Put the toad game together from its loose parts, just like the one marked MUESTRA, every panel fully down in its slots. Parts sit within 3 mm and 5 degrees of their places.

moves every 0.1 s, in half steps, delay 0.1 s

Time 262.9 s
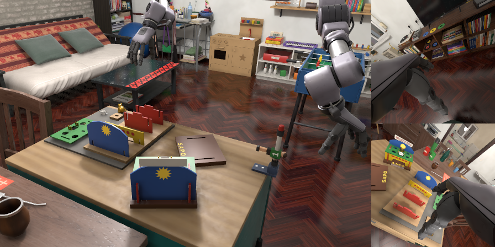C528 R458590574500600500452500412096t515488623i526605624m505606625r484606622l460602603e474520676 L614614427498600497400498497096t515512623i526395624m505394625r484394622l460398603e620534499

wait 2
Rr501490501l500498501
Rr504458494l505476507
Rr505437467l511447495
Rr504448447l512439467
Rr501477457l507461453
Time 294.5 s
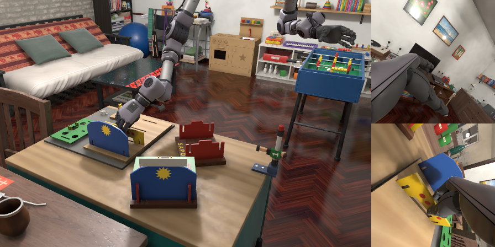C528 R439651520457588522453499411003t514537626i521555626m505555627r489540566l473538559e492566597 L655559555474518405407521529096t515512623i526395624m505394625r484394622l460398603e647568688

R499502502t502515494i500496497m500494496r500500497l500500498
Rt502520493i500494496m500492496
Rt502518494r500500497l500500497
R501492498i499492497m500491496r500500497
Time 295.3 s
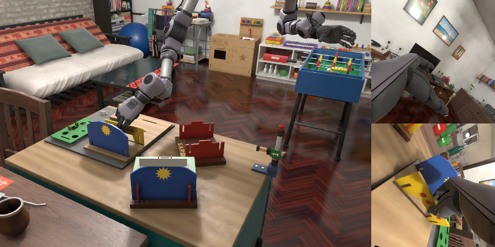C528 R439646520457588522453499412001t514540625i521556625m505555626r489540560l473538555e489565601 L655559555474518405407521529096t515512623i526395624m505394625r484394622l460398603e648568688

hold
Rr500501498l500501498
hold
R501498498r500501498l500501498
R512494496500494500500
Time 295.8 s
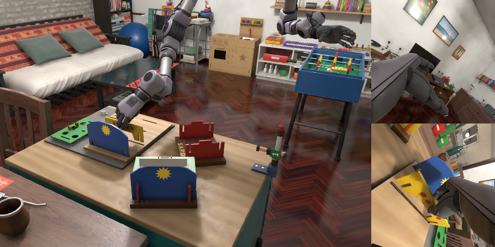C528 R439645521457588522453499412001t514540625i521556625m505555626r488542557l473539552e488565602 L655559555474518405407521529096t515512623i526395624m505394625r484394622l460398603e647568688

R525490495500486500500
R535488495500478500500
R538488494500470500500
R539488493502466501500
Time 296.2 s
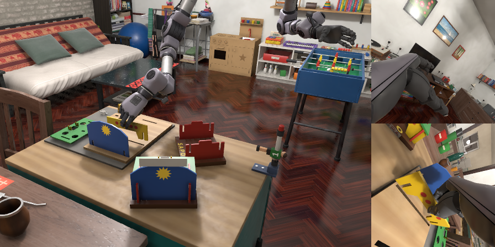C528 R445643519454587516465499406001t514540625i521556625m505555626r488542556l472540551e487565608 L655559555474518405407521529096t515512623i526395624m505394625r484394622l460398603e647568688

R537486492502464501500
R537486492500462500500
R535486495498462499500
R532488495500464500500
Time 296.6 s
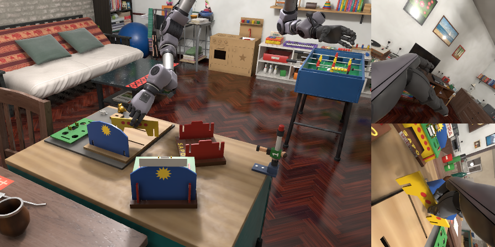C528 R453640517451587505489499401001t514540625i521556625m505555626r488542556l472540551e485564613 L655559555474518405407521529096t515512623i526395624m505394625r484394622l460398603e648568688

R531488494500464500500
R532488493501462498500
R531488494501464498500
R531486494500462500500
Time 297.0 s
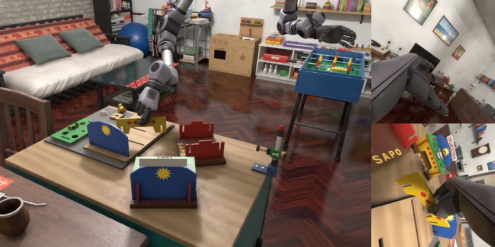C528 R460638516451587491517500401001t514540625i521556625m505555626r488542556l472540551e481562617 L655559555474518405407521529096t515512623i526395624m505394625r484394622l460398603e648568688

R529488496500462500500
R529488496500464500500
R531490494500464500500
R529488493500462500500
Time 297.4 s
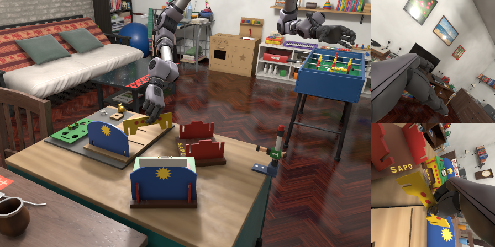C528 R468635514456587476547500412001t514540625i521556625m505555626r488542556l472540551e477559620 L655559555474518405407521529096t515512623i526395624m505394625r484394622l460398603e647568688

R528488495500462500500
R528488495500464500500
R528488495500462500500
R526488494501462498500
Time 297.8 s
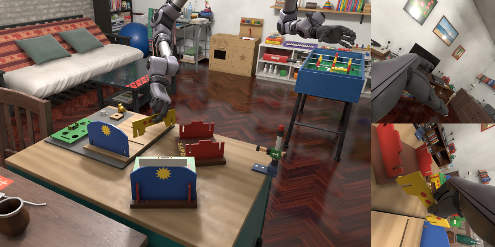C528 R475632512464586464570500429001t514540625i521556625m505555626r488542556l472540551e472555619 L655559555474518405407521529096t515512623i526395624m505394625r484394622l460398603e647568688

R526488494503464499500
R530486491502462501500
R530488491500462500500
R530488491501462498500
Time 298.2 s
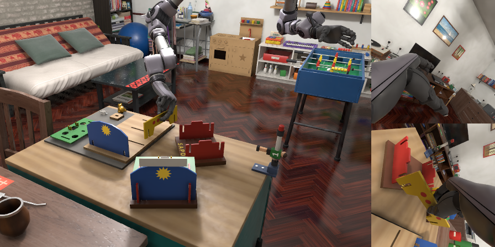C528 R481630511475586456587501451001t514540625i521556625m505555626r488542556l472540551e467551614 L655559555474518405407521529096t515512623i526395624m505394625r484394622l460398603e647568688

R529488493501462498500
R532488493500462500500
R533488491502462501500
R533490491503462499500
